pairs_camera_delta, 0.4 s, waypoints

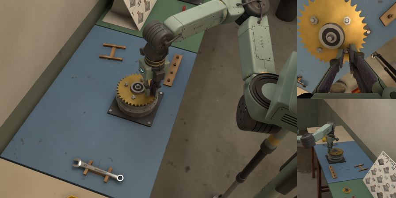R 8 -30 1037, -8 61 79, 90 -30 32, 12. Base. Camera 903, 8 -61 -79

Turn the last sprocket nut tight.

position x=+2 y=-2 z=+1 rotation rx=+2.3 ry=-18.1 rz=-23.3 grip=+15 | base forward=+0 left=+0 turn_left=+0.0
